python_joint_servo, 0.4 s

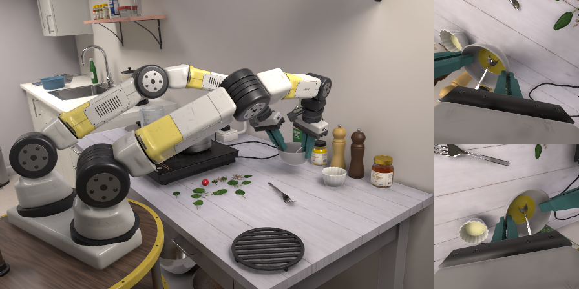R joints 37 58 42 52 -32 69 11, 777 -363 95, 20 20 -96, 27 93 25, 5. L joints -29 65 2 47 -7 46 26, 801 -253 96, 37 -27 -89, 13 96 -24, 7. Camera -419 -898 577, 75 58 -32, 60 -80 -6
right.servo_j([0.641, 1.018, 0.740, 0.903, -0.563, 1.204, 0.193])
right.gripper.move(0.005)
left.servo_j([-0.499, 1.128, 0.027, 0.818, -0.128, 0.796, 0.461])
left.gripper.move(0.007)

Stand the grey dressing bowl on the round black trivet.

right.servo_j([0.706, 0.941, 0.741, 1.053, -0.551, 1.137, 0.220])
right.gripper.move(0.000)
left.servo_j([-0.521, 1.065, 0.026, 0.935, -0.131, 0.748, 0.471])
left.gripper.move(0.000)
